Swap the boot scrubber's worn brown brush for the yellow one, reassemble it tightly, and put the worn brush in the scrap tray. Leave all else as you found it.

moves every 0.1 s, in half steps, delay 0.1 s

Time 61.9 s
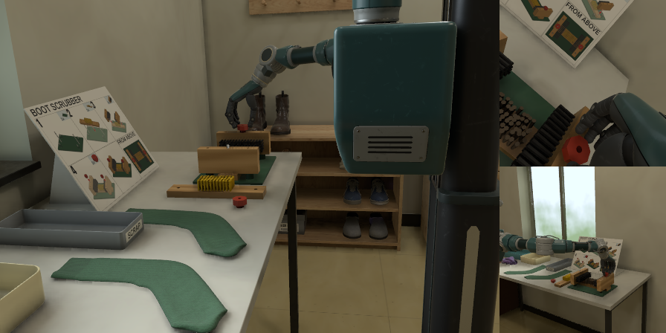C516 R493570626500600499400500507033t514524624i522573626m504570626r488565621l472567610e573513568

Rt501489500i500506500r500512500l500513500
Rt501492500i499503499m500506499r500510500
Rt500498500i499499500m500501500l501503499
Rt500501500
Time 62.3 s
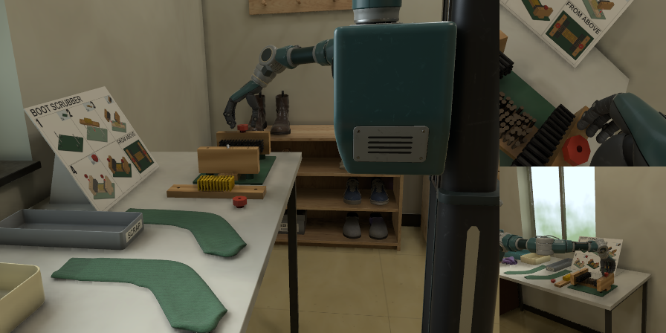C516 R493570626500600499400500507050t515514624i521579625m504579625r488577621l472581610e573513568

Rm500499500
hold
R503498498
hold
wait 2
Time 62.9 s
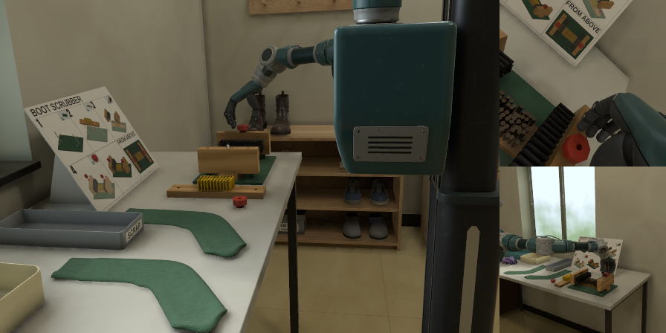C516 R493570626500600499400500507047t515515624i521578626m504578625r488578621l473580609e573513568

R486498508
R473498518
R467500524500500500500
R472498523
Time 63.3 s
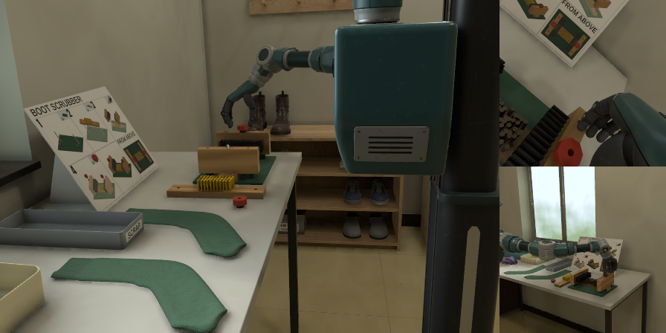C516 R490570629500600499400500508049t515514624i521578626m504578625r488578621l473580609e569520569

R470498508t500503500
R468496493
R472496477t502504500
R481496463t504505500
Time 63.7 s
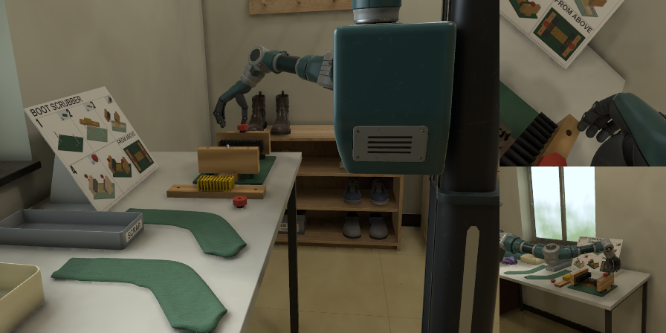C516 R484570632500600499400501507050t511513624i521578626m504578625r488578621l473580609e559528569

R493496453
R507496449t512503501
R522496455t517498502
R536498470t516490503
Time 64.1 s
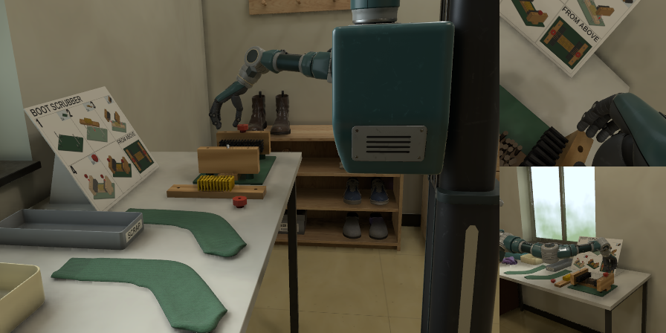C516 R482570624500600500400500506037t511526623i521578626m504578625r488578621l473580609e565524569

R540502497t509489502
R533500518t501493501
R521500532t495497500
R508498537t493499499
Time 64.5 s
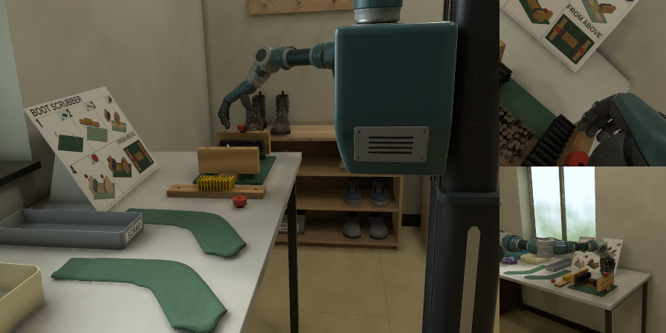C516 R489570625500600499400500507047t523515625i521578626m504578625r488578621l473580609e571516568

R496498537t491502499
R482498529t490505499
R469498511t493507499
R465496492t499503500
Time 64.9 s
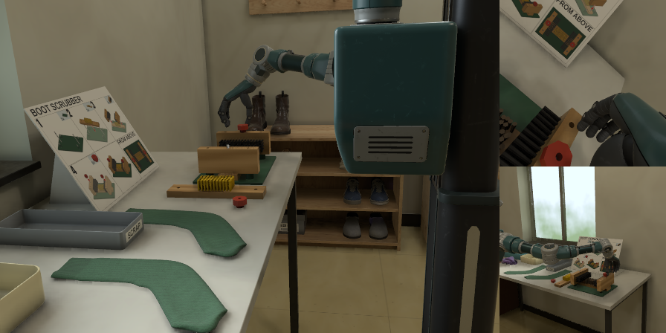C516 R487570632500600499400500508048t513515624i521578626m504578625r488578621l473580609e563526569

R471496475
R483496463t503500501
R497498455t506500501
R508498451t511499501
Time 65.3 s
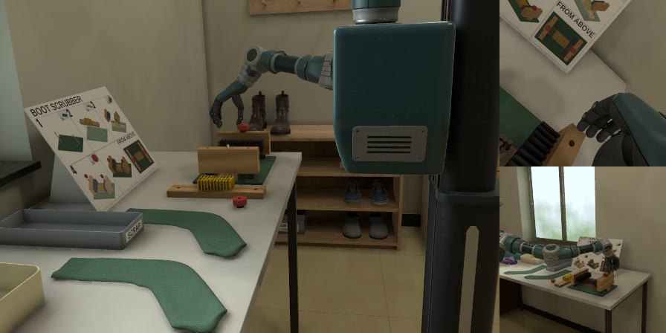C516 R482570628500600500400500507044t504519623i521578626m504578625r488578621l473580609e560528569

R523498456t516495502
R537498472t516488502
R541500499t509487501
R536500518t501491500
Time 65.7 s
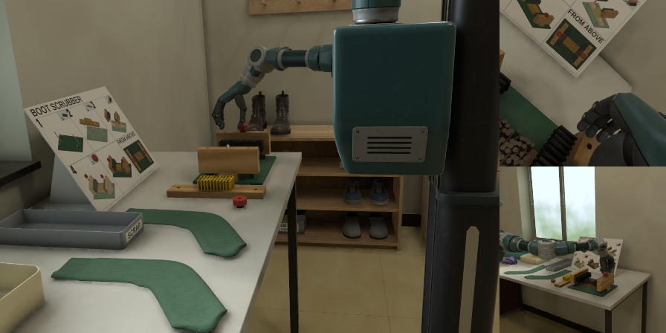C516 R486570622500600500400501507045t520518624i521578626m504578625r488578621l473580609e570519568

R521500532t496498500
R508498537t494501500
R493498536t493504500
R481498527t494506500
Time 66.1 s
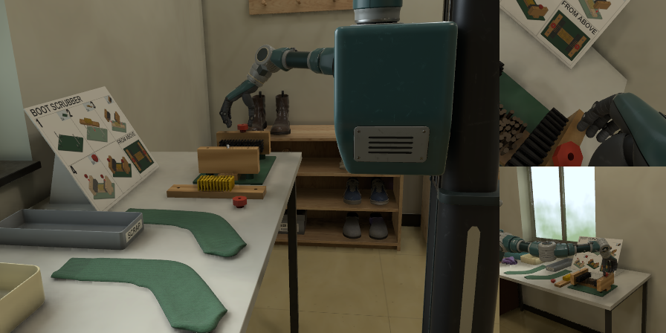C516 R490570629500600499400500508052t519511625i521578626m504578625r488578621l473580609e568521568

R470498508t496507500
R468496493
R474496476
R481496463t502503500
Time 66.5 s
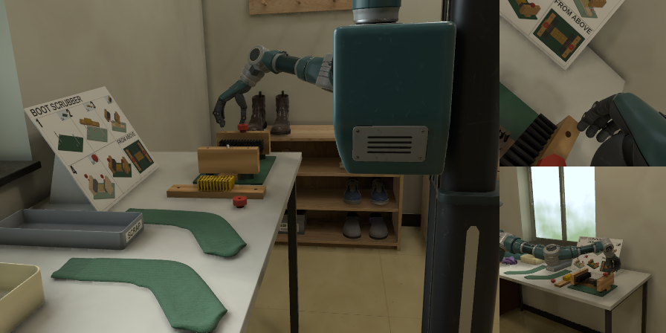C516 R483570631500600499400500507047t511516624i521578626m504578625r488578621l473580609e558529569

R496496454t505503500
R508496451t510500500
R525496460t513494501
R537498476t510489502
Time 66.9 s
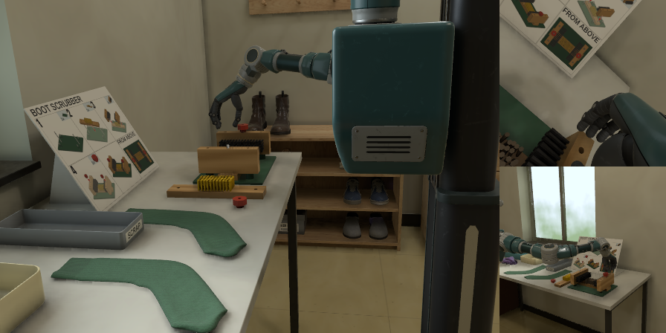C516 R482570623500600499400500507037t512526623i521578626m504578625r488578621l473580609e565525569

R538502498t507487502
R535504517t503487501
R522500534t499491500
R512498540t496495500
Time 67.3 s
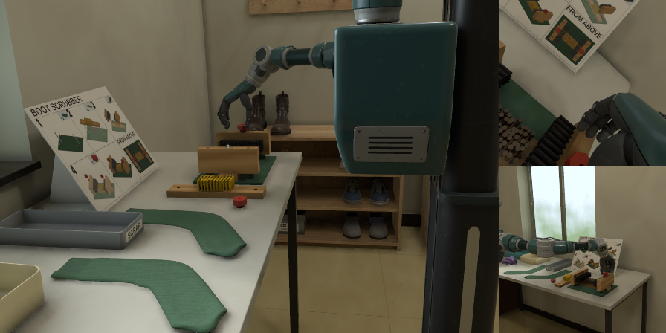C516 R489570625500600499400500507049t522514624i521578626m504578625r488578621l473580609e571516568

R495498535t495498500
R481498527t494502500
R470496508t496505500
R467496491t498506500
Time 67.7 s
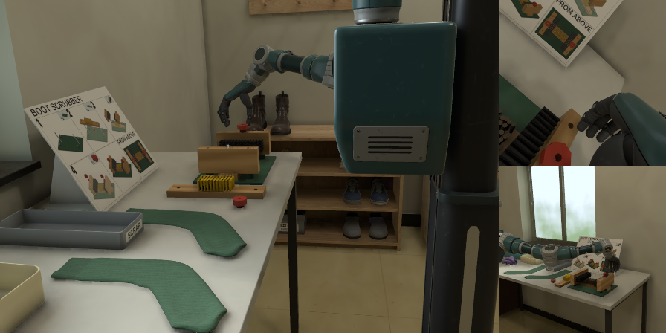C516 R487570632500600499400500507053t516510624i521578626m504578625r488578621l473580609e562528569

R474496476t500506500
R481496463t503508500
R493496453t507508500
R507498449t512506501
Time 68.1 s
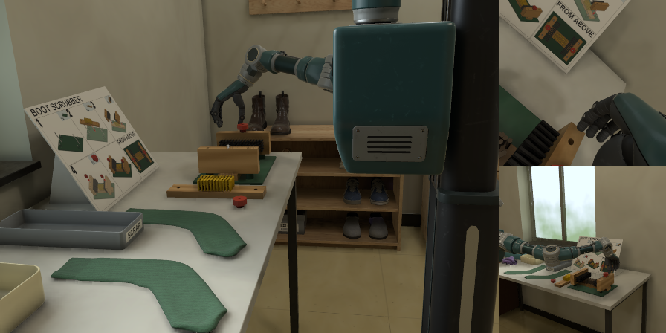C516 R482570629501600500400501507047t503516623i521578626m504578625r488578621l473580609e559529568

R522498455t517502502
R534498466t518493503
R541498495t514488502
R536500518t508487502
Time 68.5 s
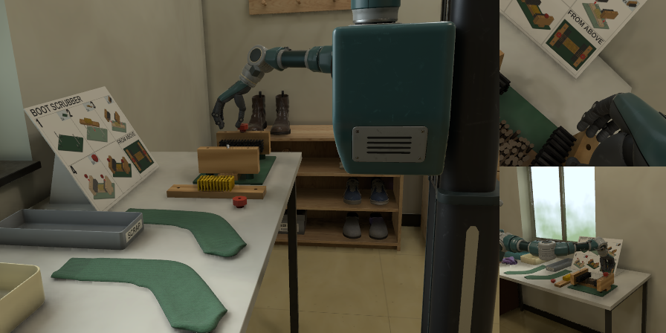C516 R485569622500600500400500506037t518526623i521578626m504578625r488578621l473580609e570520568

R524500533t503488501
R511500538t499491500
R495498535t494495500
R481498527t492499500
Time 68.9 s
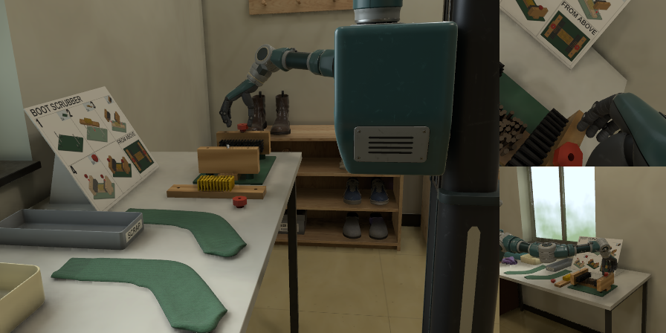C516 R490570629500600499400500508053t527510624i521578626m504578625r488578621l473580609e568523568

R469498511t491503500
R466496494t493507500
R470496476t495510500
R478496462t499513500
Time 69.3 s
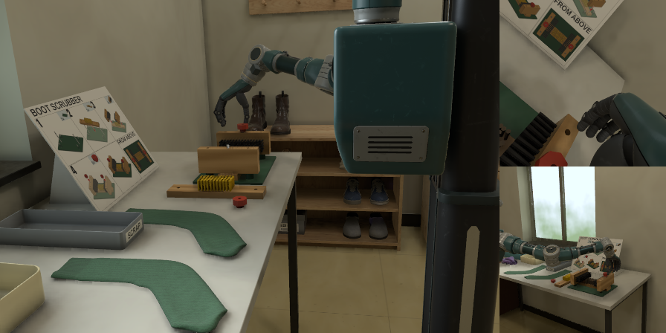C516 R484570632501600499400501507057t513506624i521578626m504578625r488578621l473580609e557530568

R493496453t504513500
R507498449t511512501
R520498456t516507501
R530496464t524500503
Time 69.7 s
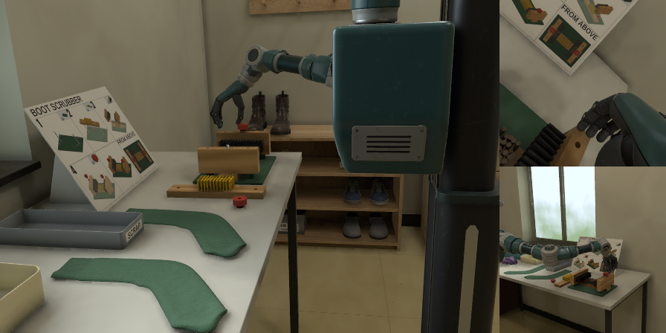C516 R483570626500600500400500506036t496526620i521578626m504578625r488578621l473580609e564528568

R537496483t524489504
R540500509t515485503
R540508521t508484502
R539504519t502488501
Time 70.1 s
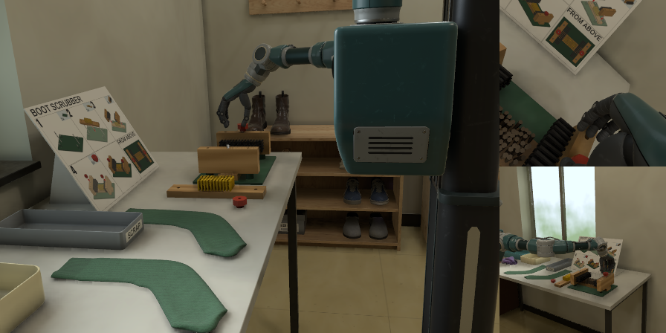C516 R489569624500600499400500507041t526522624i521578626m504578625r488578621l473580609e571516568

R527498510t495492501
R513494499t491499500
Rt491502500
Rt493503500
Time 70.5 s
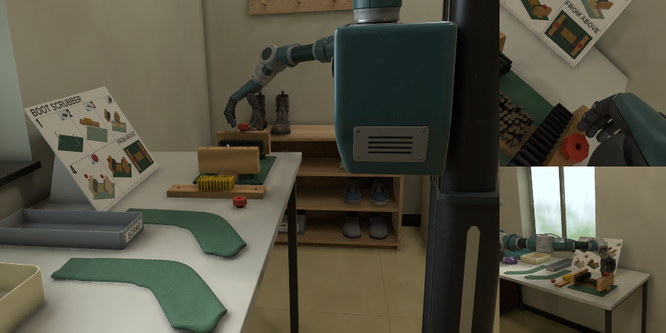C516 R493570627500600499400500507050t520513625i521578626m504578625r488578621l473580609e572511568

Rt497502500
hold
R502498492
hold
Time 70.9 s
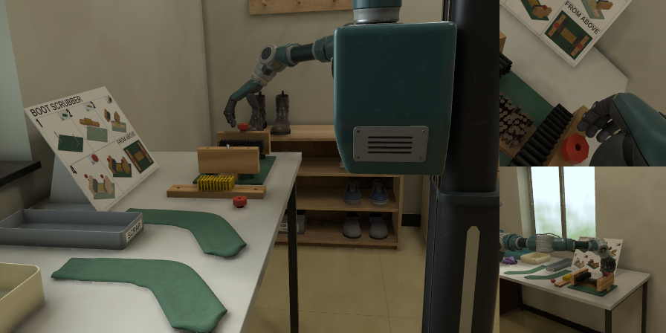C516 R493569627500600499400500507047t515515625i521578626m504578625r488578621l473580609e572510568

hold
hold
R490498506500508500500
R477498520500516500500e473604504
